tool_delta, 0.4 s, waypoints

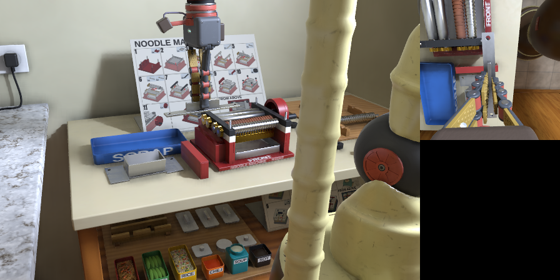R -15 246 830, 2 100 0, 40 -1 -92, 5. Camera 432, 0 38 92, 100 0 0

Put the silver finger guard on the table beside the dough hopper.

R382510608500499500495
